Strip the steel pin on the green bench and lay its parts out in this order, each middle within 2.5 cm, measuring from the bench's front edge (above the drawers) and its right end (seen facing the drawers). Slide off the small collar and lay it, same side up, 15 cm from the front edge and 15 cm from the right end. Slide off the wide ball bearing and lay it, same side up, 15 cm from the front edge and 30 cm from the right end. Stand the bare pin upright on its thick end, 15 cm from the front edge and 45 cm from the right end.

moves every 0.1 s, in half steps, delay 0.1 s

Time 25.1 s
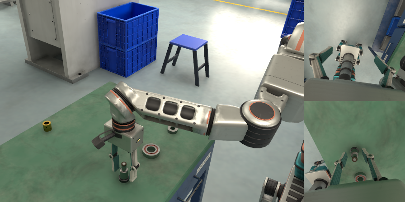C534 R488667404500600500417500556056e571605387 L627604347500600500418500557144e700553307

R500394500
R500392500
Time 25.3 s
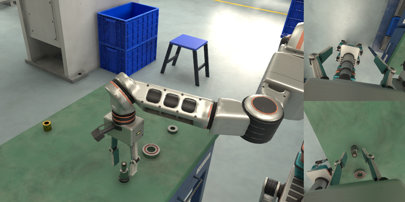C534 R488658404499600500417500556056e571600386 L627604347500600500418500557144e700553307

R500412500
R500438500
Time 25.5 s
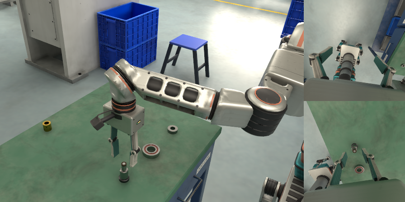C534 R489649404499600500417500556056e571594386 L627604347500600500418500557144e700553307

R500466500
hold
